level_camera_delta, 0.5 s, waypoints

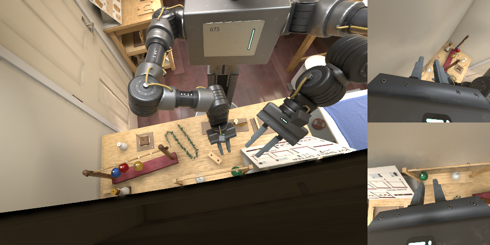R 76 774 173, 18 80 -57, -95 0 -30, 22. L 129 494 114, -63 58 -52, -64 0 77, 26. Base. Camera 1104, -13 92 38, 99 14 0

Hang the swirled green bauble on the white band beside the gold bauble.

R561571475490516497500 L500500500 B500500500
